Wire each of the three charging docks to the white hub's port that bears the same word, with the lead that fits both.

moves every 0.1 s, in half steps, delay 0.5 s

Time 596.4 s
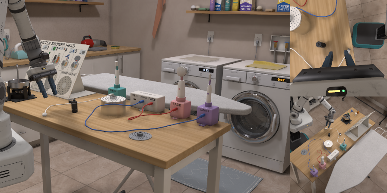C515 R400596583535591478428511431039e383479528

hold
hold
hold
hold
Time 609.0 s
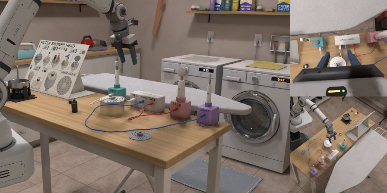C515 R485560609522593530579501439059e418480520

hold
hold
hold
hold
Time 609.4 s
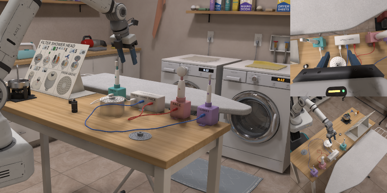C515 R485560609522593530579501439059e418480520

done
